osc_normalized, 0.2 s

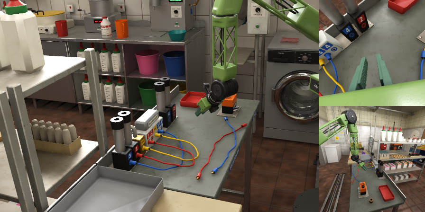R 743 -145 96, 31 -62 -73, -90 -43 -1, 24. Base. Camera 1205 1421 845, -16 -91 -39, -98 20 -7

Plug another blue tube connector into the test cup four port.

[-0.363, -0.114, -0.018, 0.007, 0.001, -0.303, 0.53, 0.000, 0.000, 0.000]
